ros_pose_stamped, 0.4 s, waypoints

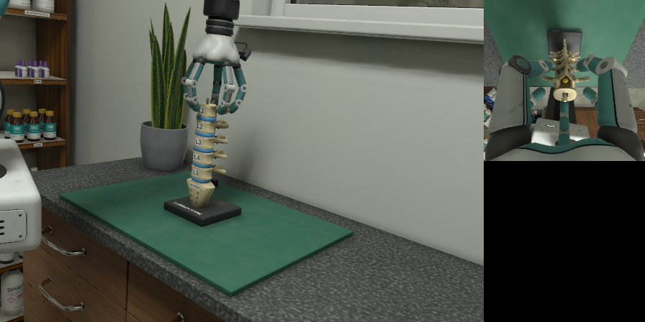R 549 188 264, -3 -2 -100, -57 -82 3, 73, tips 0 -45 147, 43 -14 147, 26 36 147, -27 37 147, -43 -14 147. Base. Camera 87 -687 391, 52 82 -24, 85 -51 10
pose: {position: {x: 0.5492, y: 0.1879, z: 0.2644}, orientation: {x: 0.954, y: -0.299, z: -0.010, w: 0.013}}
gripper: {position: 0.0735}
thumb: {thumb_x: 0.0000, thumb_y: -0.0445, thumb_z: 0.1468}
index: {index_x: 0.0426, index_y: -0.0139, index_z: 0.1469}
middle: {middle_x: 0.0260, middle_y: 0.0358, middle_z: 0.1467}
ring: {ring_x: -0.0269, ring_y: 0.0366, ring_z: 0.1466}
little: {little_x: -0.0427, little_y: -0.0138, little_z: 0.1467}
base: {forward: 0.0000, left: 0.0000, turn_left: 0.000}

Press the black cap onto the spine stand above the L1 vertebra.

pose: {position: {x: 0.5492, y: 0.1890, z: 0.2751}, orientation: {x: 0.954, y: -0.299, z: -0.008, w: 0.012}}
gripper: {position: 0.0732}
thumb: {thumb_x: 0.0000, thumb_y: -0.0448, thumb_z: 0.1472}
index: {index_x: 0.0430, index_y: -0.0137, index_z: 0.1468}
middle: {middle_x: 0.0260, middle_y: 0.0364, middle_z: 0.1471}
ring: {ring_x: -0.0267, ring_y: 0.0371, ring_z: 0.1468}
little: {little_x: -0.0428, little_y: -0.0140, little_z: 0.1467}
base: {forward: -0.0001, left: -0.0001, turn_left: 0.000}
